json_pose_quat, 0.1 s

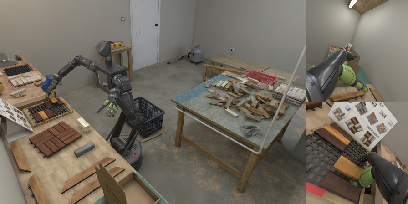R 439 -484 92, 1 0 -100, 100 1 1, 42, tips 15 18 124, 24 75 126, 6 75 125, -11 43 56, -22 42 51. L 391 499 414, 92 20 -34, 8 -94 -34, 96, tips 15 12 123, 21 -106 124, 4 -106 125, -13 -107 122, -28 -104 102. Base. Camera 846 1437 1126, -58 -61 -54, -73 68 1
{"right": {"position": [0.439, -0.484, 0.092], "rotation": [0.004, 0.705, 0.710, 0.005], "gripper": 0.042, "thumb": [0.015, 0.018, 0.124], "index": [0.024, 0.075, 0.126], "middle": [0.006, 0.075, 0.125], "ring": [-0.011, 0.043, 0.056], "little": [-0.022, 0.042, 0.051]}, "left": {"position": [0.391, 0.499, 0.414], "rotation": [0.168, -0.817, 0.065, -0.547], "gripper": 0.096, "thumb": [0.015, 0.012, 0.123], "index": [0.021, -0.106, 0.124], "middle": [0.004, -0.106, 0.125], "ring": [-0.013, -0.107, 0.122], "little": [-0.028, -0.104, 0.102]}, "base": [0.000, 0.000, 0.000]}

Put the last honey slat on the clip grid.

{"right": {"position": [0.438, -0.485, 0.075], "rotation": [0.001, 0.703, 0.712, 0.003], "gripper": 0.026, "thumb": [0.017, 0.037, 0.120], "index": [0.023, 0.065, 0.124], "middle": [0.006, 0.066, 0.123], "ring": [-0.011, 0.044, 0.056], "little": [-0.021, 0.041, 0.052]}, "left": {"rotation": [0.167, -0.818, 0.064, -0.547]}}
